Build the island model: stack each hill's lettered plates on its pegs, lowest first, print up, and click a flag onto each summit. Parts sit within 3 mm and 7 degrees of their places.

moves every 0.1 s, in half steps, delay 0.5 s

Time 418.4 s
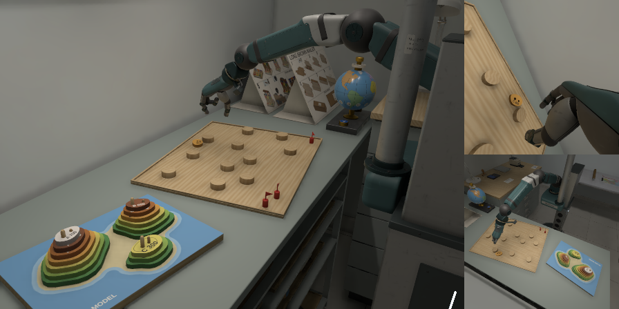C524 R489602572510594534404500528034t515513624i515581626m507544574e577525494

R500500500500500500500 B551502540
B541502533
B530501525
R500498498 B517501513
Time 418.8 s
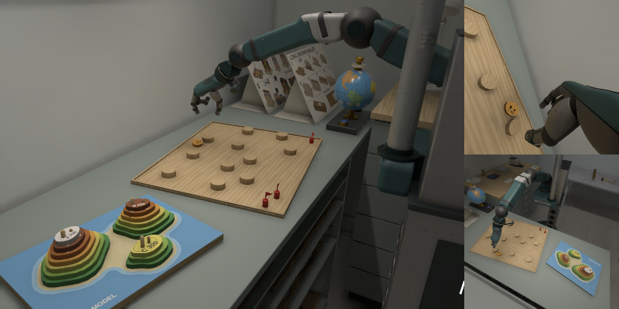C524 R482602573505594535401500512034t515513624i515581626m507544574e580525510

R502498501
hold
hold
hold
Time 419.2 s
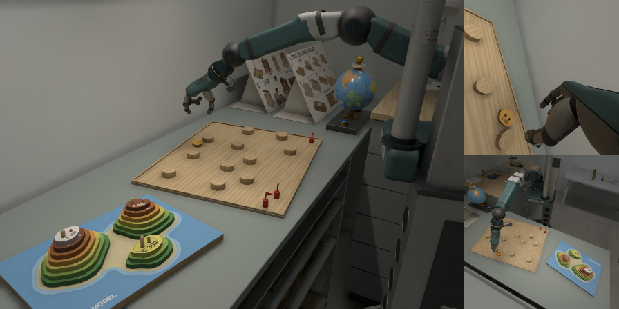C524 R476602573500594535400500500034t515513624i515581626m507544574e581525522

hold
hold
hold
B500500500
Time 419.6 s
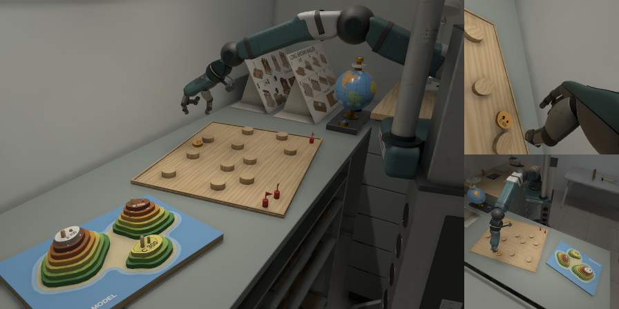C524 R474602573499593536400500497034t515513624i515581626m507544574e581525525

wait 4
R502532500t500499500
R502564501498502500500
R502582501
R500578502
R500570500500500500500
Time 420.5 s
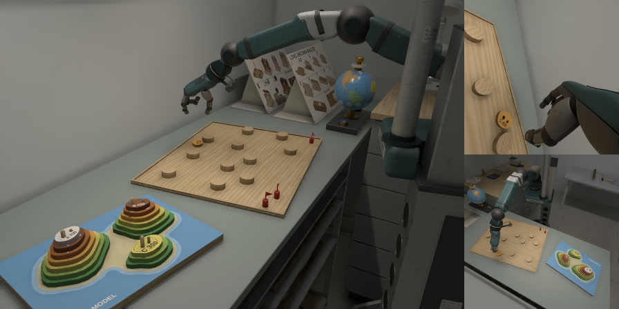C524 R475602573499593535400500497034t515513624i515581626m507544574e581525525

R500562500
R502556500
R502550500
R500532500
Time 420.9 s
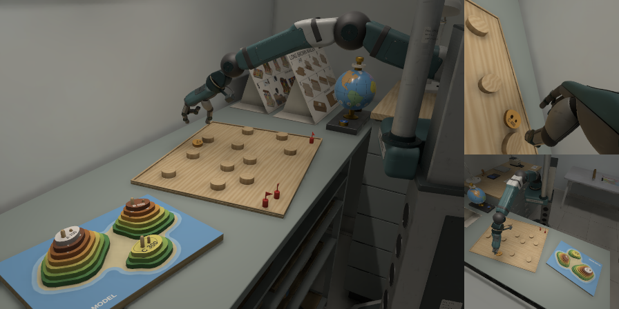C524 R475612573500594535400501498035t515513624i515581626m507544574e579530526

hold
Ri500502500
hold
Rt500506500i500494500
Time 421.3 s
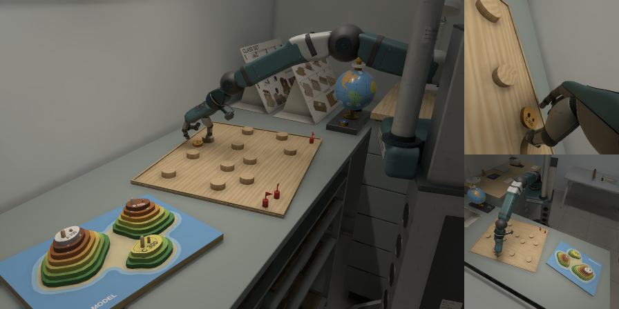C524 R475625573500594535400501498035t515513624i515581626m507544574e577538527

Rt500512500i500488500
hold
Rt501511500i501486500
Rt501511500i501492500
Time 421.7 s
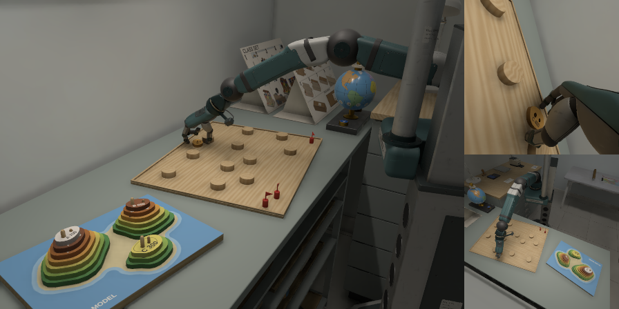C524 R475629573499594535400500498034t515512624i515579625m507544574e577540527

Rt501510500i501491499
Rt501500499
Rt501503498i502488497m500500498
Rm500500497
Rt501507499i502488498m500500497
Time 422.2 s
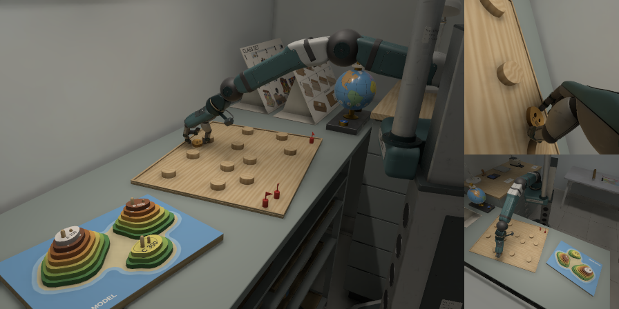C524 R474628573499594535400500498022t514522624i514573626m507544574e577540527

Rm500500497
hold
Rt501506499m500500497
R504508501498502499500
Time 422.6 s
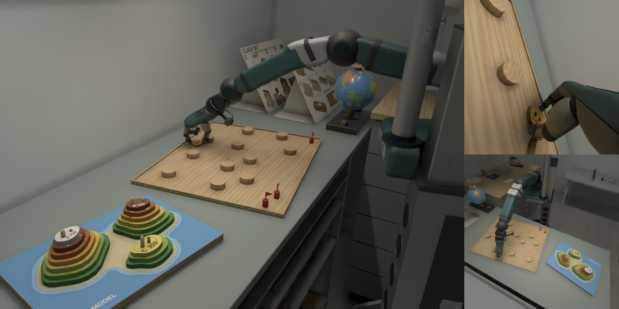C524 R474628573499594535400500498019t515523624i514571626m507544573e577540527

R503506503489512498500m500500497
R503504503480524501500
R503504505472534502500
R504504507468540503500
R504504509466544506500
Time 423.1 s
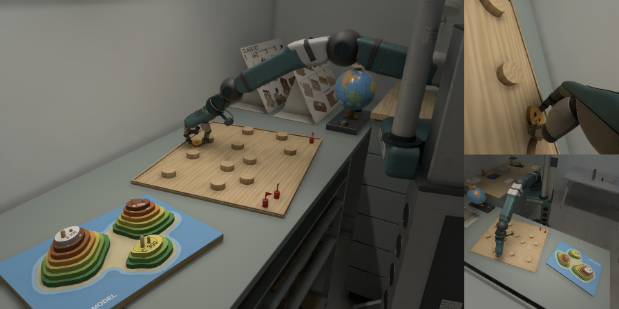C524 R474628573499594535400500498019t515523624i514570626m507544569e577540527

R504504509469544509500
R506504509473538508500
R506504509481528506500
R503506505496504499500
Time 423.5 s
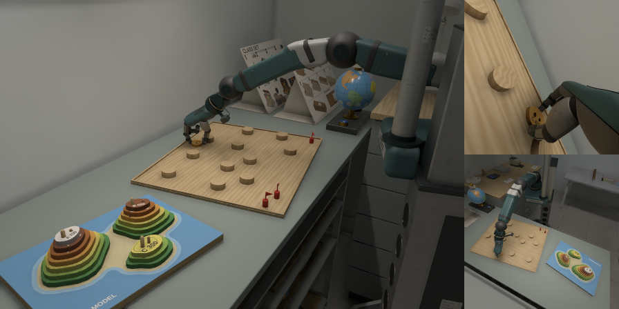C524 R474628573502597524401499512019t514523624i515569626m507544566e576542527

R502506501511484493500t501508499i501492498
R502506500511482493500
hold
hold
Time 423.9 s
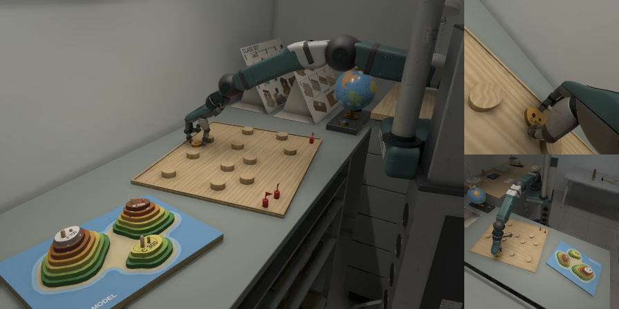C524 R474628573500600502408499540019t515522624i515568626m507544566e577544529

Rt500512498i501490498
Rt500518496i502484496
Rt501524493i503478493m500501499
Ri503477493m500501498
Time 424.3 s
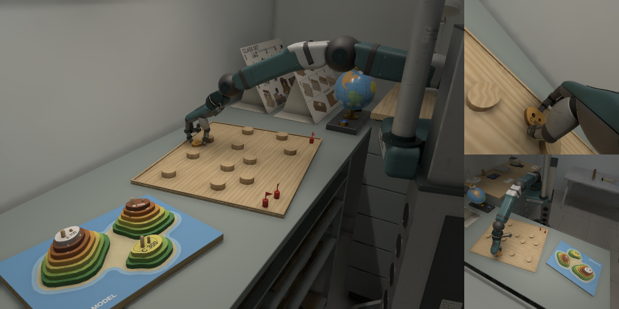C524 R474628574501600505407499537019t516522625i515568626m507544566e577544529

hold
Rt501522494m500500498
R504502501
R504482499
R505456497
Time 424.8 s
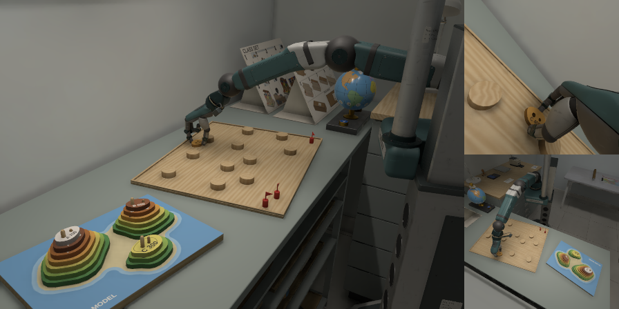C524 R474628574501600505407499536018t515523624i515568626m507544566e577544529

R514440482500498500500t501519495i503480494
R530446462500496500500t500512498i502486497
R550458433500494500500t501511498i502488498
R568468410500492498500
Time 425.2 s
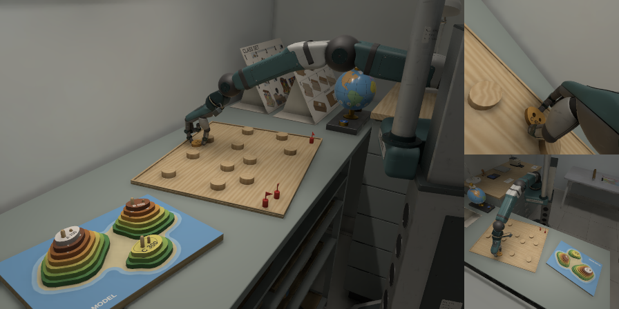C524 R475628574502600505407500536018t515523624i514568626m507545563e577544529

R580472393500490498500t501515497i502486497
R583474388500490498500t501517496i502484495
R583476386498488499500t502519495i503482494
R583476388498488499500t501521495i503480494
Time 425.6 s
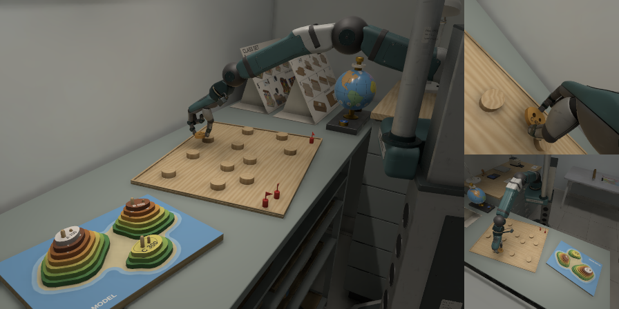C524 R479618569501600505406499535019t515523624i514568626m507545563e579532527

R580476391500486498500t502523494i504478493
R575476397500486498500t502524493
R562480412498488499500
R544486434498492499500t502523494
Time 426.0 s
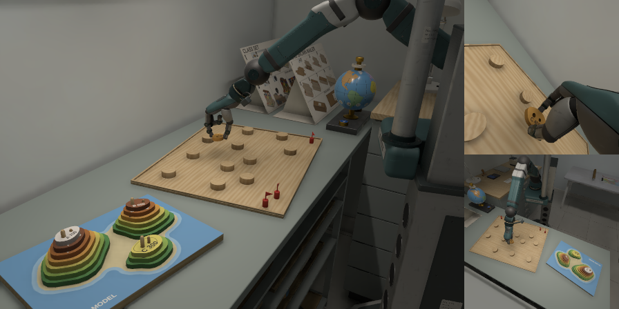C524 R495612548501600505404499528019t515523624i515568626m507545563e588509518

R522492462
R507498484500498498500t502519495i502480494
Rt501513497i501487496m500501499
Rt501511498i501489498
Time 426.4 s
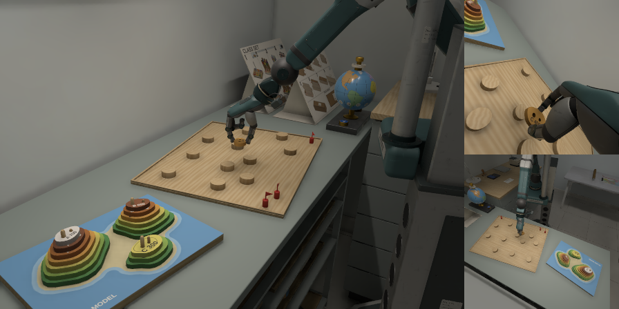C524 R511608527500600505402499519018t515523624i516568626m507545563e599494508

R500500500500500500500t501512498
B497500499
R500500500i501488497 B492500497
B486500495
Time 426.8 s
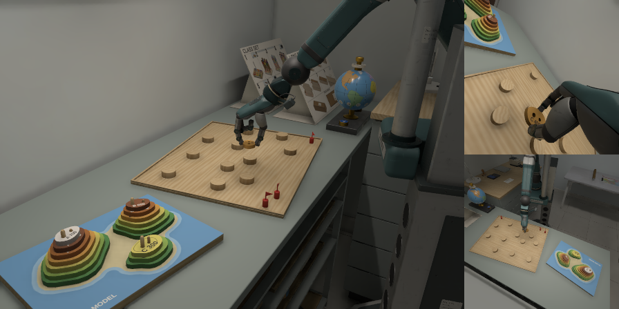C524 R516606521501600504401500516018t515523624i516568626m507545563e604490504

B481500493
B475500491
B469500489
B464500487
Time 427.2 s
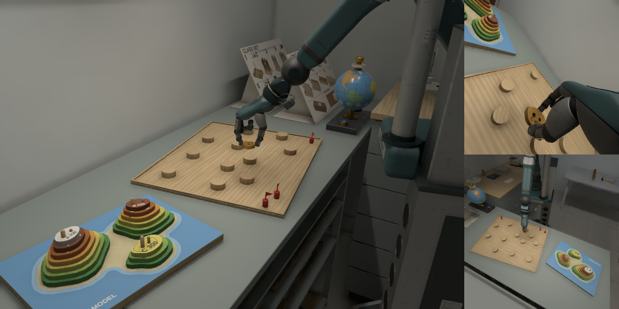C524 R516606520501600504401500516019t515523625i515569626m507546562e604490504

B459501485
B454501483
B449501482
B445501482
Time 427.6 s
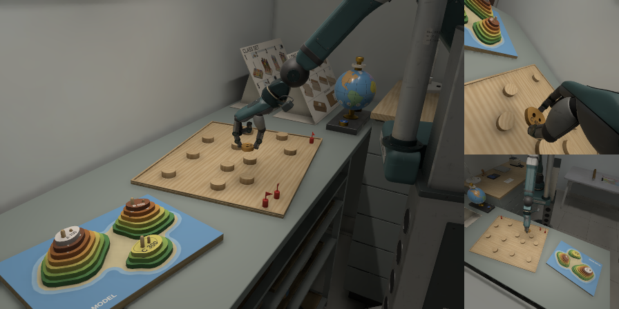C524 R515606516501600504402500518019t515523625i514568626m507546562e602490498

B441501479
B437501477
B434502476
R500498500 B430502474
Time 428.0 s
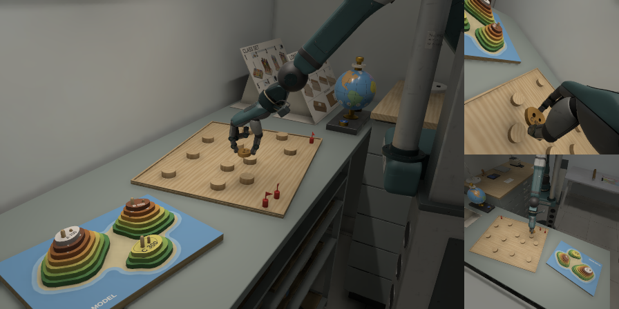C524 R511606504501600504403500523019t515523625i514568626m507546562e599490484

B428502475
R500500500 B425502475
B424502473
B422502472
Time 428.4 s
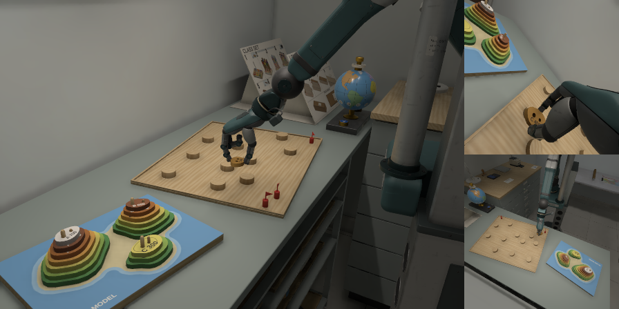C524 R506606489501600504404500528019t515523625i514568626m507546562e593490464

B422502472
B421502472
B421502472
B421502472
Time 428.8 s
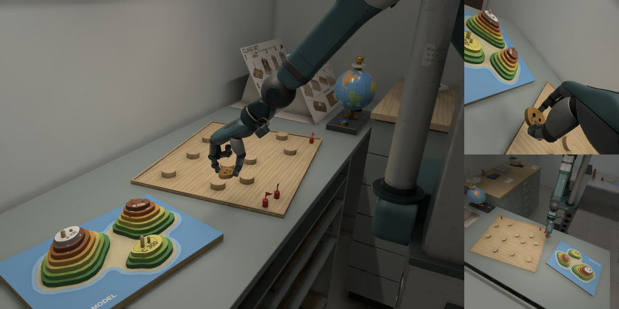C524 R499606471502600504407500536019t515523625i514568626m507546562e583490440

B422502472
B423502472
B425502473
B427502474
